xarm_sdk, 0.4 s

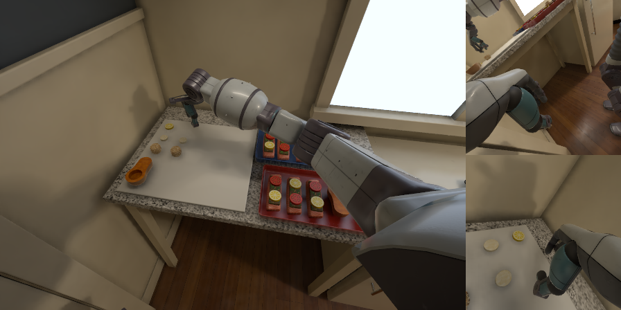R 889 -190 969, -1 -1 -100, 100 0 -1, 30, tips 24 23 135, 25 93 136, 9 54 93. L 271 244 787, 5 -6 -100, -49 87 -8, 35, tips 22 -30 153, 30 -85 155, 6 -86 154. Base. Head -25 46. Camera 112 -34 1542, 63 -29 -72, -42 -91 0
right.set_servo_cartesian([888.9, -189.6, 968.6, -179.6, 0.5, 89.8])
right.set_gripper_position(218)
right.move_thumb(24.0, 22.9, 135.0)
right.move_index(24.6, 93.0, 136.3)
right.move_middle(8.5, 54.5, 92.6)
left.set_servo_cartesian([271.0, 244.1, 786.8, -175.5, 0.5, -150.3])
left.set_gripper_position(249)
left.move_thumb(21.8, -30.2, 153.1)
left.move_index(29.8, -85.3, 155.0)
left.move_middle(6.0, -85.7, 154.4)
base.move(0.0, 0.0, 0.0)
head.move(-24.9, 46.0)

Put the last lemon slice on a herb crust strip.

right.set_servo_cartesian([949.7, -104.9, 964.5, -180.1, 0.6, 89.8])
right.set_gripper_position(215)
right.move_thumb(24.0, 22.8, 135.1)
right.move_index(24.6, 93.1, 136.3)
right.move_middle(8.5, 54.5, 92.1)
left.set_servo_cartesian([270.9, 244.0, 786.5, -175.4, 0.5, -150.3])
left.set_gripper_position(248)
left.move_thumb(21.7, -30.4, 153.1)
left.move_index(30.6, -86.0, 154.2)
left.move_middle(6.0, -85.5, 154.3)
head.move(-24.8, 46.0)
